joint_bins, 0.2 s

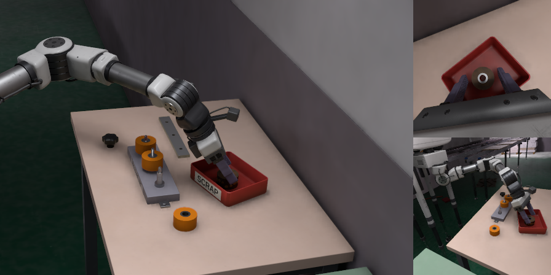R joints -38 99 90 96 106 68 -53, 882 -116 44, 53 -10 -84, -18 -98 1, 67. Torso joints 540. Camera 330 -1386 882, 32 82 -48, 94 -33 5

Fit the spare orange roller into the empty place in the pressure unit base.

128 136 119 135 119 136 128 167 128
